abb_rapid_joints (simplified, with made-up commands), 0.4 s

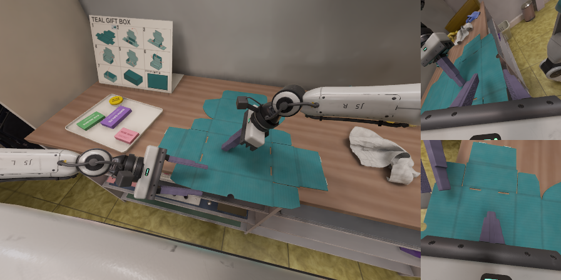R joints 97 25 -113 95 -71 42 -28, 466 24 19, 2 49 -87, 100 -4 0, 0. L joints 67 77 -106 134 -64 11 -96, 322 82 34, 23 -85 -48, -88 4 -48, 66. Torso joints 359. Base. Head 11 52. Camera 144 15 461, 61 12 -78, 20 -98 0
T_ROB_R: MoveAbsJ [96.9,25.2,-113.4,95.4,-71.1,41.8,-28.0], v10, fine, tool0;
T_ROB_R: g_MoveTo 0.0;
T_ROB_L: MoveAbsJ [66.6,77.1,-105.6,133.6,-63.9,11.5,-96.2], v10, fine, tool0;
T_ROB_L: g_MoveTo 65.6;
Set_torso [358.6];
Set_base [0.0,0.0,0.0];
Set_head [11.5,51.7];

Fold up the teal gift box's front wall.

T_ROB_R: MoveAbsJ [96.0,25.1,-113.5,95.0,-71.3,41.2,-28.5], v10, fine, tool0;
T_ROB_L: MoveAbsJ [55.7,72.8,-97.6,127.2,-52.4,11.5,-111.5], v150, fine, tool0;
Set_base [0.1,0.0,0.0];
Set_head [11.6,51.5];
